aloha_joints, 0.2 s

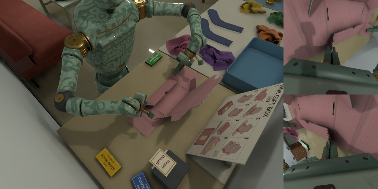R joints 92 52 -74 94 -92 92 -9, 545 -178 847, -14 61 -78, 29 -73 -62, 2. L joints 105 44 -93 96 -80 74 3, 542 105 848, -13 -61 -78, -29 -73 62, 2. Torso joints 166. Base. Camera 861 -509 1597, -40 40 -82, 74 67 -3
[1.840, 0.776, -1.621, 1.678, -1.396, 1.296, 0.046, 0.02, 1.609, 0.901, -1.297, 1.634, -1.597, 1.599, -0.165, 0.02, 0.166, 0.000, 0.000, 0.000]

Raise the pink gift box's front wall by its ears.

[1.821, 0.792, -1.611, 1.696, -1.391, 1.274, 0.010, 0.00, 1.589, 0.914, -1.286, 1.649, -1.584, 1.576, -0.194, 0.00, 0.165, 0.000, 0.000, 0.000]
